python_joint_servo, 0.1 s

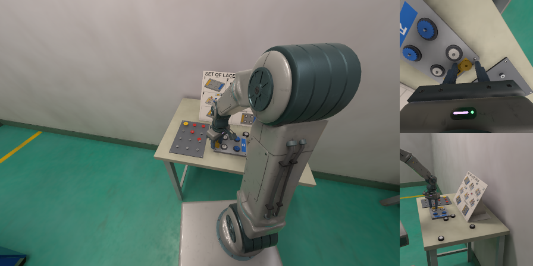R joints -8 11 -1 128 0 41 -30, 423 43 26, 0 0 -100, -59 80 0, 41. Torso joints 422. Base. Camera 2 147 582, 67 -3 -74, -4 -100 0
arm.servo_j([-0.141, 0.185, -0.025, 2.242, 0.008, 0.714, -0.526])
arm.gripper.move(0.041)
torso.move(0.422)
base.move(0.000, 0.000, 0.000)

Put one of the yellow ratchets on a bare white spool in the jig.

arm.gripper.move(0.021)
